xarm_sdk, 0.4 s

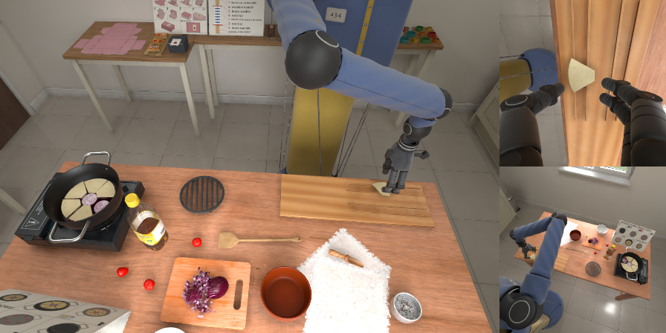R 483 226 86, 1 -1 -100, 100 2 1, 64, tips 0 -44 176, 15 42 178, -15 43 178. Base. Camera 1222 -150 970, -63 -13 -77, -17 98 -3
arm.set_servo_cartesian([482.7, 226.2, 86.2, 179.6, 0.4, 91.1])
arm.set_gripper_position(358)
arm.move_thumb(0.0, -44.1, 176.4)
arm.move_index(15.2, 42.4, 177.9)
arm.move_middle(-15.2, 42.7, 177.9)
base.move(0.0, 0.0, 0.0)

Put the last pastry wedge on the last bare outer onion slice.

arm.set_servo_cartesian([482.3, 237.5, 82.0, 179.4, -0.1, 96.0])
arm.set_gripper_position(361)
arm.move_thumb(0.0, -43.5, 176.4)
arm.move_index(15.2, 42.7, 178.0)
arm.move_middle(-15.2, 42.5, 178.0)
